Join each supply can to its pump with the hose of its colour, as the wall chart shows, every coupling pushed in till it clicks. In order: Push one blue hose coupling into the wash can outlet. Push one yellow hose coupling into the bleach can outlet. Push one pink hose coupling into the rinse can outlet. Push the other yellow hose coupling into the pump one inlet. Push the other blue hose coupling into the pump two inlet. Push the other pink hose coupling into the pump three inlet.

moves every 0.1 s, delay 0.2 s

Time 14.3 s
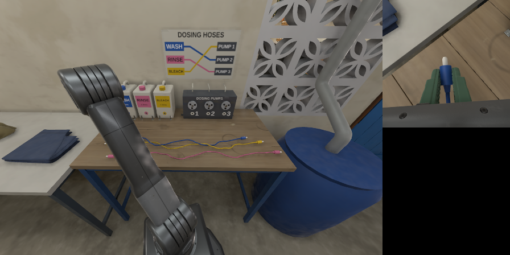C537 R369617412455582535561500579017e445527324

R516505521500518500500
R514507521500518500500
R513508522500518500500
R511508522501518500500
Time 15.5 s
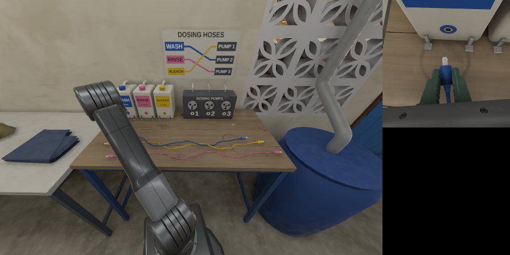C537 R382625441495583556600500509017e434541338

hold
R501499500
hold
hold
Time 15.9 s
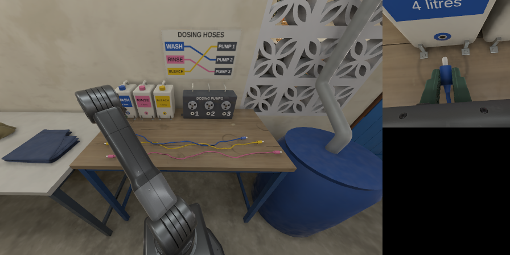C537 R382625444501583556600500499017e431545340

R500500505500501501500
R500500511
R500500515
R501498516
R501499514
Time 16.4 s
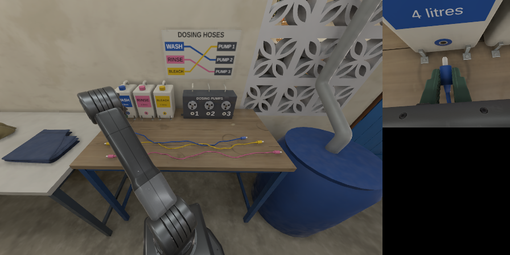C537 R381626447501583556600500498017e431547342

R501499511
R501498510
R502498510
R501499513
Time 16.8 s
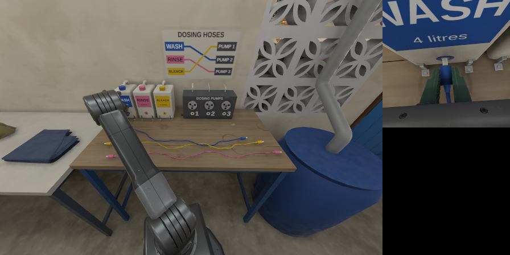C537 R381626453501583556600500498017e430551346

R501499512
R501499511
R501499507
hold
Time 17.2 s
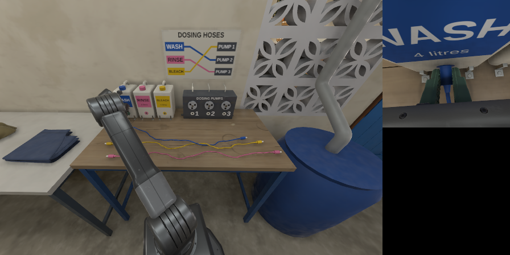C537 R381625457501583555600500498017e429555349

hold
R501499502
R501499498
R501499498
hold
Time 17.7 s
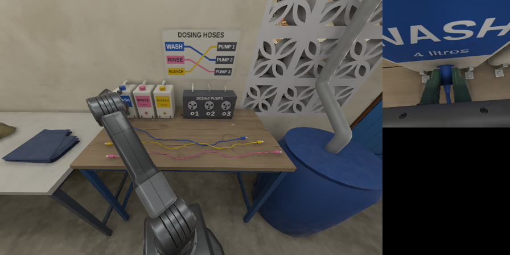C537 R381626456501583556600500498017e429554349

hold
R502499499500500500517
hold
hold
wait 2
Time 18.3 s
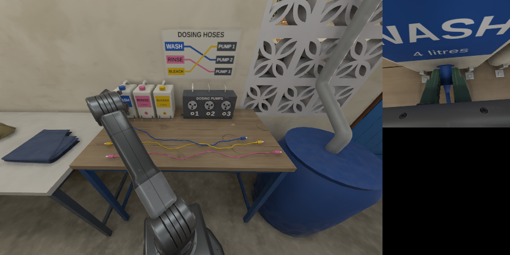C537 R381626456500583556600501498017e429553348

hold
hold
hold
R501496496
R501492492500499500500
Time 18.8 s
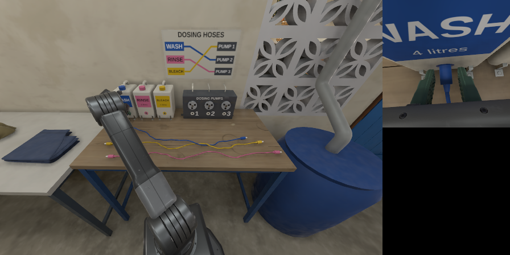C537 R381626456501583556600500498034e429553348

R501486486500494500500
R501481481500489500500
R502480475500486500500
R501481472500483500500
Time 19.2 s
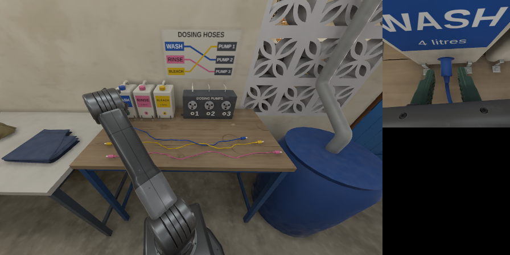C537 R381622451497583556600500504034e431549345

R501484471500482500500
R502486470500482500500
R503489468500482501500
R504491467500482501500
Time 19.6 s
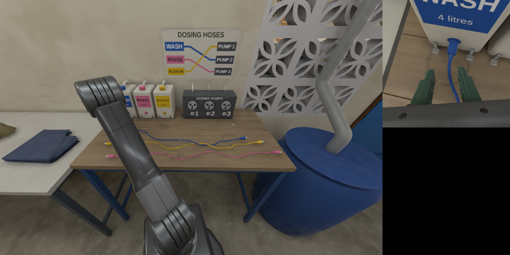C537 R382614439483583554595500530034e438537336

R504493467500482500500
R503495467500482500500
R504498466500482500500
R504499466500482500500
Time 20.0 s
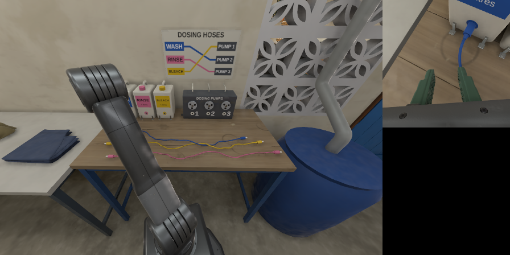C537 R383611425469582548584500555034e446527327

R505501467499482500500
R505503467499482500500
R505505467500482500500
R505506467500482500500
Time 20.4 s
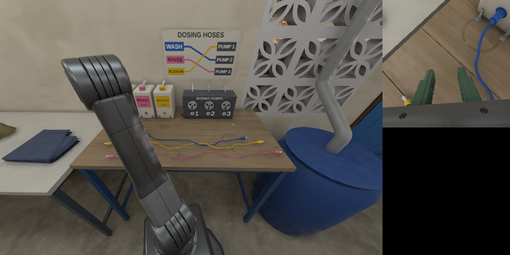C537 R384611411457582537565500576034e453521319

R504508468500482500500
R503510470500482500500
R503513472500482500500
R502516474499482500500
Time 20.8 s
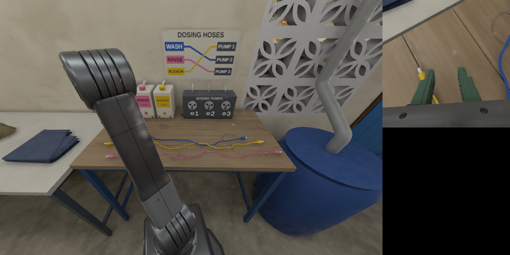C537 R385615397448582525543500591034e458518315

R499517481499482500500
R497516489500483500500
R496511494500487500500
R498506497500491500500
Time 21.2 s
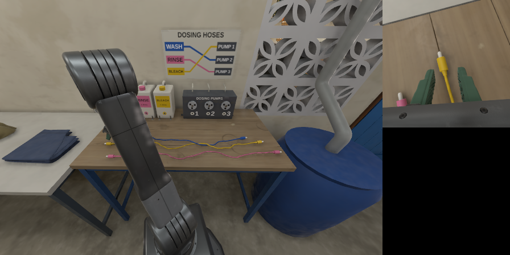C537 R385622387443582509517500599034e459518316

R500502499
hold
hold
hold
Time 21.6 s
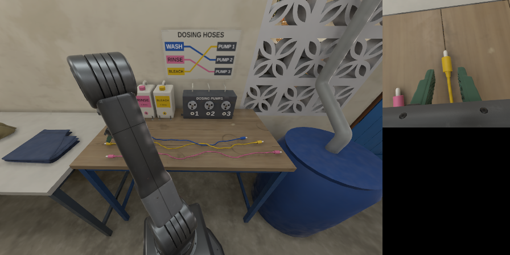C537 R384625386442582503506500600034e457520319

R495506500500498500500
R489513501500497500500
R487519501500496500500
R488520500500496500500
R492517500
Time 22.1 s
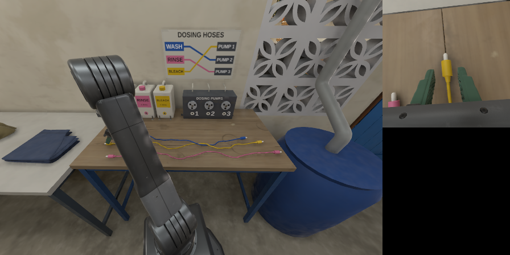C537 R381629387443582501502500600034e454522322

R496511500
R499504499
hold
hold
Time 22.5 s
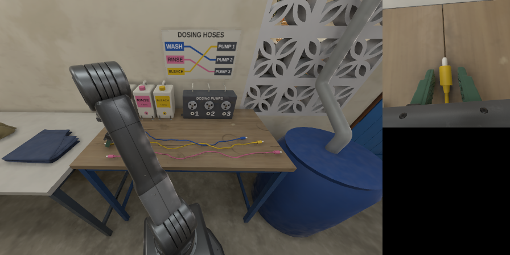C537 R378636387443582500500500600034e449526326

R501499499500500500466
hold
hold
hold
hold
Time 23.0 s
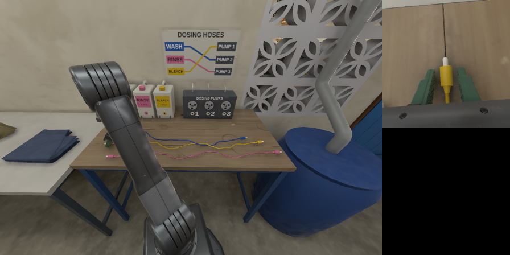C537 R378636387443582500500500600021e449526326

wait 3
R501495504500501500500
R501490511500503500500
R502482520500509500500
R503476529500514500500
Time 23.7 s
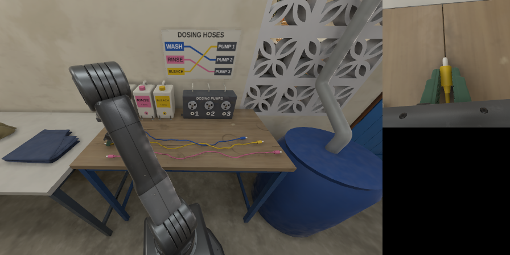C537 R378635388443582500500500600016e449526326

R505472535501517500500
R507472539501519500500
R510472539501520501500
R514474539500520501500
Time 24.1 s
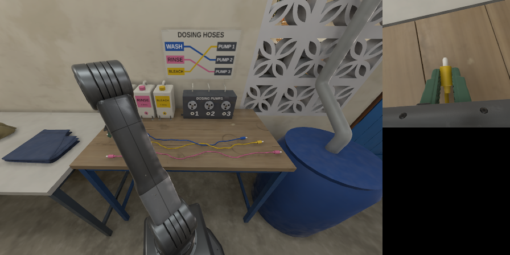C537 R379626400444582510519500598016e451525326

R519476538500519500500
R524479538501519500500
R529482535501520500500
R534485531500520500500
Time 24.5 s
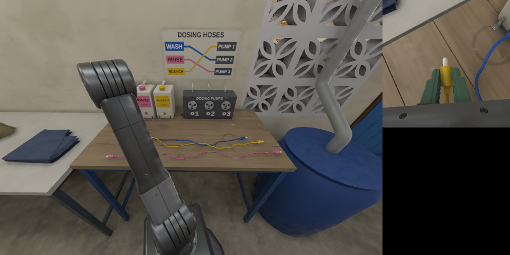C537 R384615417449582526547501588016e453525327

R539490527500519500500
R543494523501519499500
R545498518501519499500
R547502515500519500500
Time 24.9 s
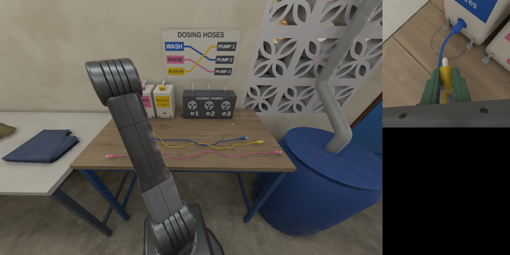C537 R399609432459582540571501570016e457524329

R548506512500520500500
R547509509500520500500
R547512506500519499500
R546516505500519499500
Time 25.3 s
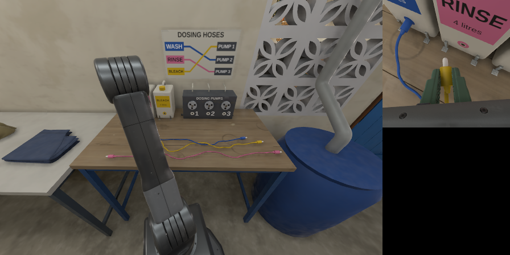C537 R419609439473582550588501547016e462523329

R543519505500519500500
R540522505500519500500
R532521504500517500500
R524518503500513500500
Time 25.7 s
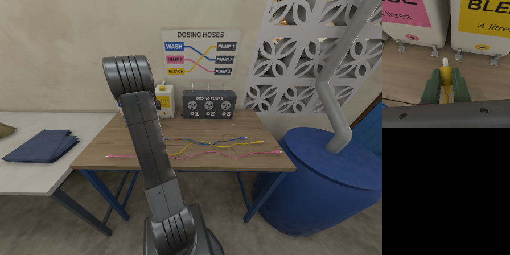C537 R439616442489582556598501519016e465523331

R515513502500508499500
R508508501
R503503500
hold
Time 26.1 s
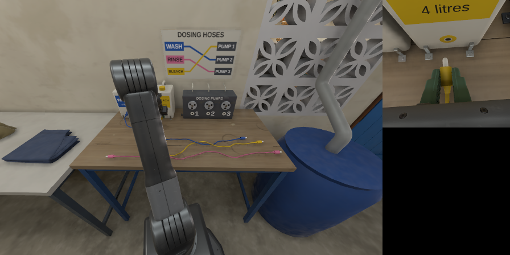C537 R450625444500582557600500499016e465525336

hold
hold
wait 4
R501499503499500500500
R501499506497500501500
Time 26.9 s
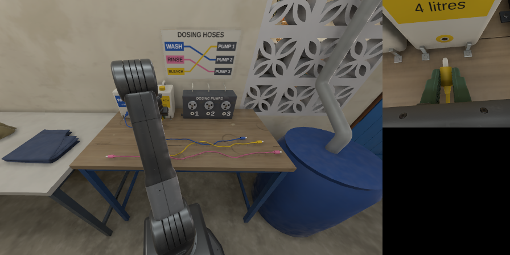C537 R451626444501582557600500499016e465526336

R501499508496500501500
R501498509496500500500
R501498510
R500499511
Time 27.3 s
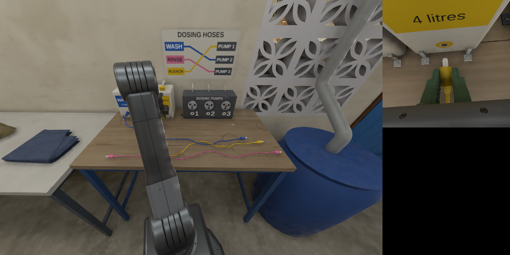C537 R451626447500585553600500499016e465527339

R500499510
R501499510
R501499510
R500499511
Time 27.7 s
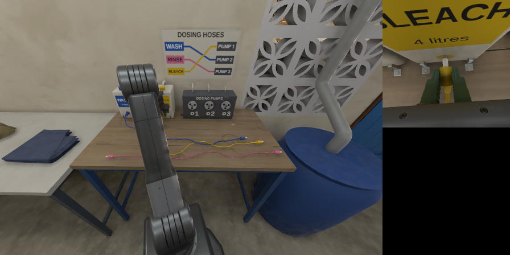C537 R451625452500586552600500499016e465530342

R500499513
R500499513
R500500512
hold
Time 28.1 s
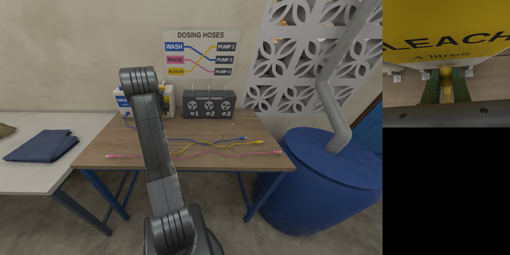C537 R451625456501586550600500498016e464532346

hold
R500499503
R500499498
hold
R500499498
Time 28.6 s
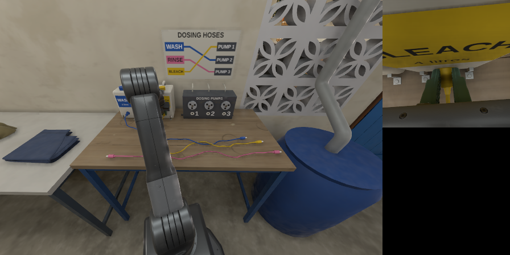C537 R451625456501586551600500498016e464532346

hold
hold
R500499498500500500518
hold
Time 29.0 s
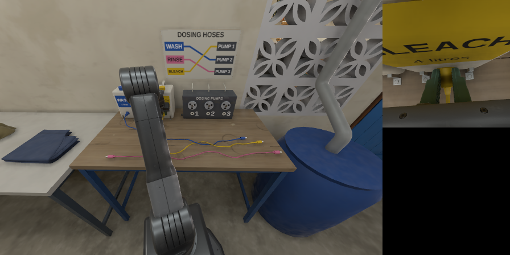C537 R451625456501585552600500498016e464532345

hold
hold
hold
hold
hold
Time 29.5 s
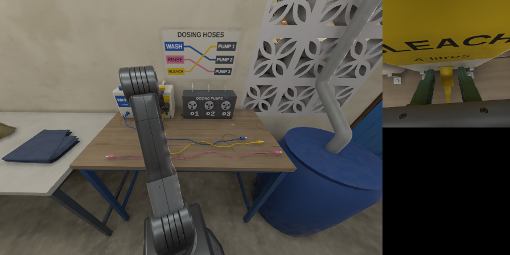C537 R451625455501585552600500499034e464532345

hold
R501495495
R500489489500499500500
R498482480501494500500
R495478471501489500500
R492477463500485500500
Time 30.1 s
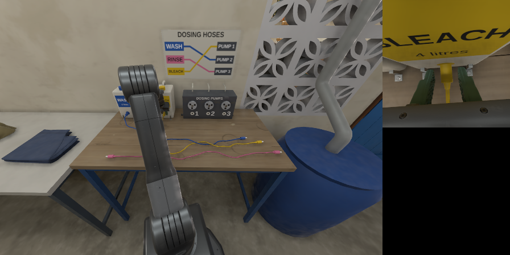C537 R451623453500586552600500499034e465530342

R488480459500482500500
R484485457501481500500
R482489457501481501500
R481493457500481501500
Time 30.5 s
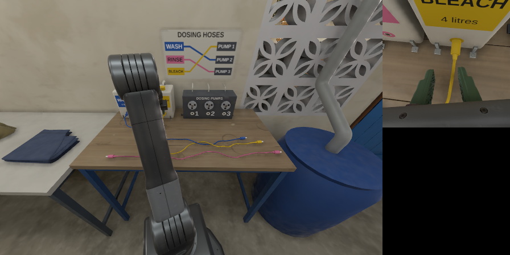C537 R447614439489585552598500521034e469521328

R479495457500481500500
R477497457500481500500
R477499457500481501500
R476501458500481501500
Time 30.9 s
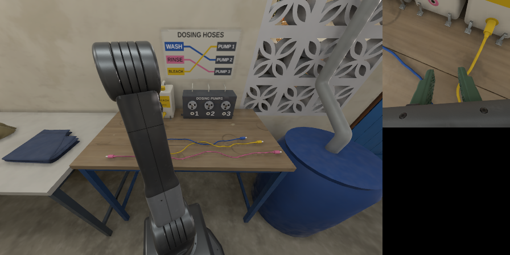C537 R439611420474584548588500548034e473515314

R475503459500481500500
R475504459500482500500
R474505459500481501500
R474506460500481501500
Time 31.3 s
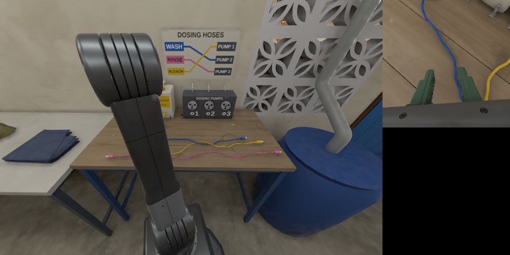C537 R428611402461584539571500571034e475512304

R474507461500481501500
R473508461500481501500
R472510462500481501500
R472512464500481501500
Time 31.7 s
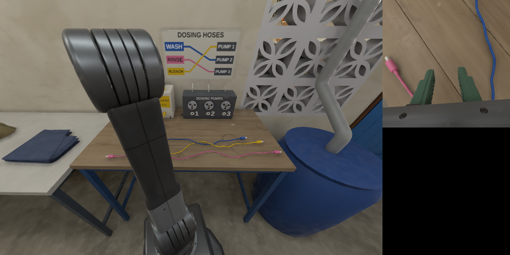C537 R417614384451583527548499588034e477511299

R474514467499481501500
R478514474499481501500
R482514482500482501500
R488512489500486501500
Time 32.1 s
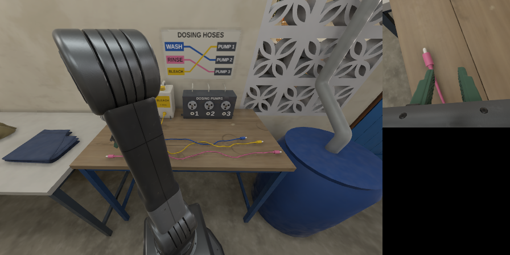C537 R405619368444582513521499598034e474511299

R493508495499491501500
R497503499
R500501500500499500500
hold
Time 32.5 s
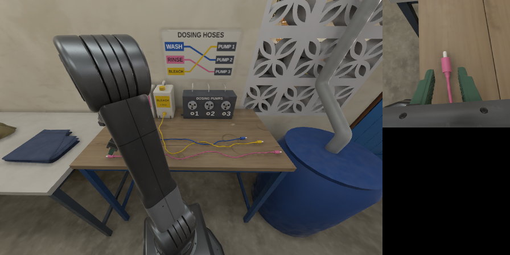C537 R399624363442581500500500600034e469513304

hold
R496506500
R491513500499499499500
R488519500499498499500
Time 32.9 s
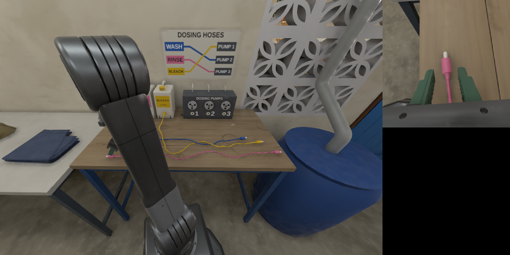C537 R398625363442581500499500600034e469513304

R488522499
R492518499500499500500
R496511499
R499504500
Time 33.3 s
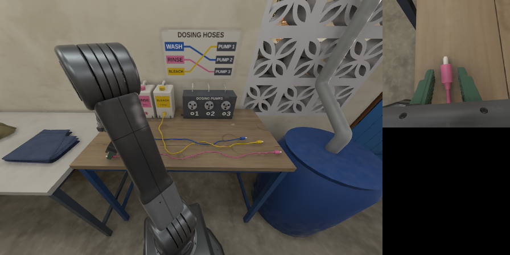C537 R393634363443582498497501600034e462516310

hold
hold
R501499499501500500466
hold
R501499500500500500500
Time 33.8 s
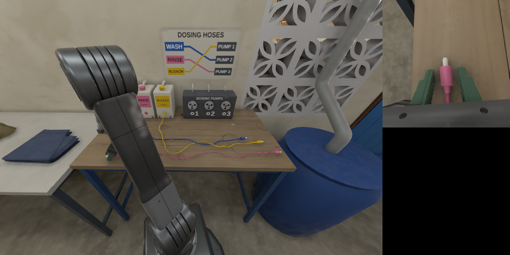C537 R393636363443582498497501600034e460517312

hold
hold
hold
hold
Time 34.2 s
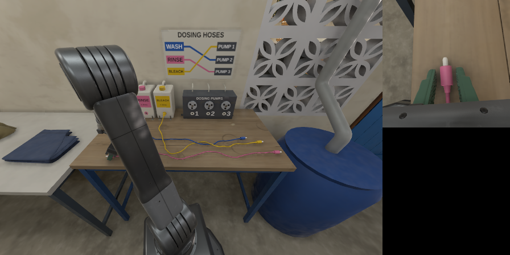C537 R393635363443582498497500600018e460517312

hold
R501494500500501500500
R501488501500503500500
R503479505500508500500
R506472510500514500500
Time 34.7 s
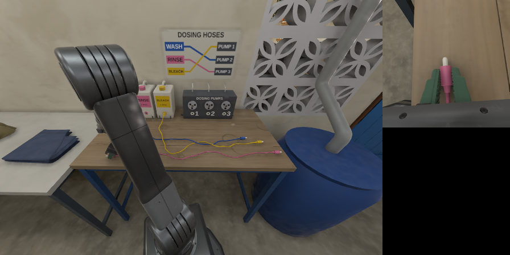C537 R393634363443582499498500600016e461516311

R510471518500517500500
R512474525501518500500
R514480531501519500500
R515485534500519500500
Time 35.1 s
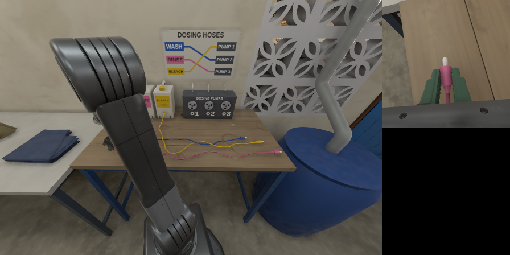C537 R396623370444582510519501598016e467513305

R515490535500518500500
R515493536501518500500
R515496536501519500500
R515499536500519500500
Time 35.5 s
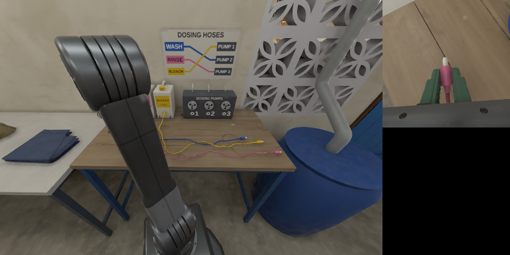C537 R402617385449582526546501589016e469513304

R514501537500519500500
R513502538500518499500
R513504537501518499500
R512506537501519500500
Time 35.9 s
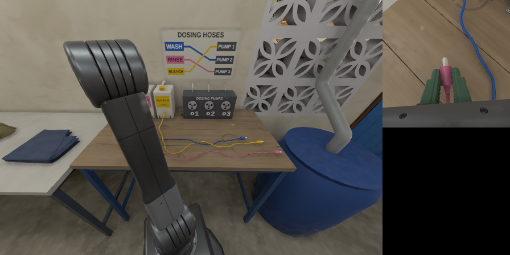C537 R408616401459583539569501572016e467514309

R511507537501519500500
R510508538500519500500
R508509538500518500500
R507509537501518500500
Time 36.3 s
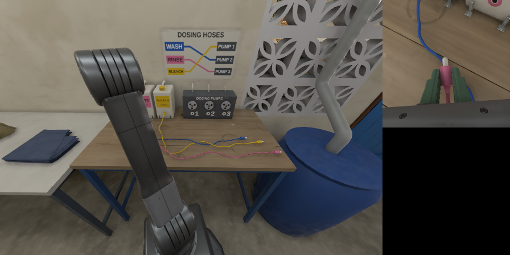C537 R413619418472583549587500550016e462518318

R506509536501519500500
R504508535500519500500
R503506530500518500500
R502503523501517500500
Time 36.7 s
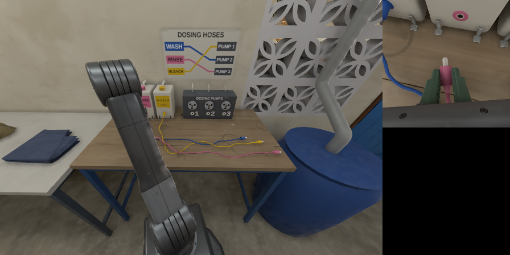C537 R416624435487583554597500524016e455525330

R501500515501513500500
R500500509500509500500
hold
hold
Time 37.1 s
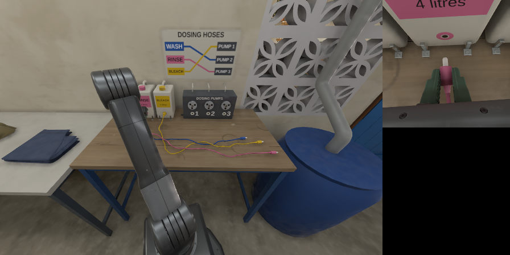C537 R416625444499583556600500501016e450532337

R501498499
hold
hold
R501499505
R501499511499501500500
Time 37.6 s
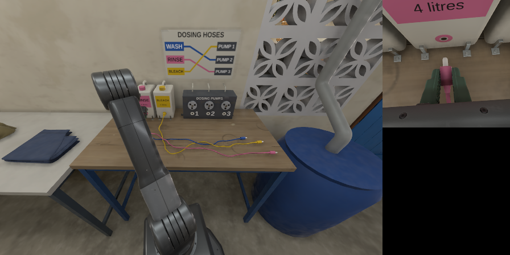C537 R416625444501583556600500499016e449533338

R501499514
R501499515499500500500
R501499514
R501499512
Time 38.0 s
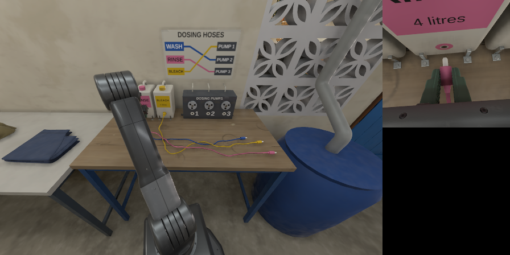C537 R416625449501583555600500498016e449535341

R501499510
R501499511
R501499513
R501499513
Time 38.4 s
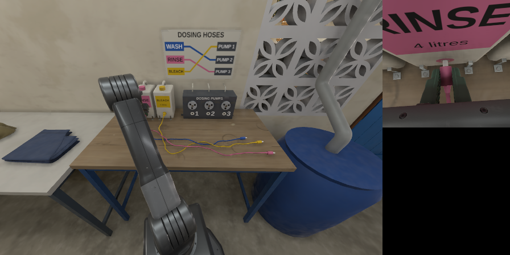C537 R416625454501584554600500499016e448538345

R501499512
hold
hold
R501499503
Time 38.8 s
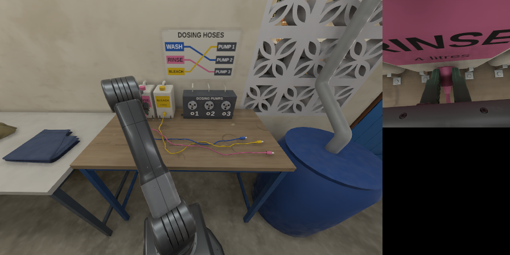C537 R416625457501585553600499498016e447540348

R501499499
R501499498
hold
hold
